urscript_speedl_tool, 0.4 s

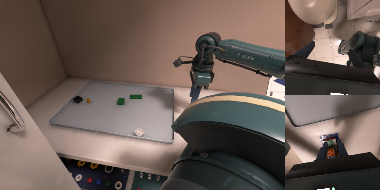R 206 320 430, 0 100 -1, 17 1 99, 31. L -262 679 -237, -8 99 -10, 53 13 84, 110. Base. Head -50 36. Camera 1208, 0 58 81, 100 0 0

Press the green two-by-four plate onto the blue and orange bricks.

speedl(in_tool([0.221, 0.082, -0.002, -0.01, -0.01, -0.13]), a=5) # right
rq_move(184) # right
speedl(in_tool([0.000, 0.000, 0.000, 0.00, 0.00, 0.00]), a=5) # left
rq_move(0) # left
set_base([0.000, 0.000, 0.000])
set_head([0.00, 0.00])
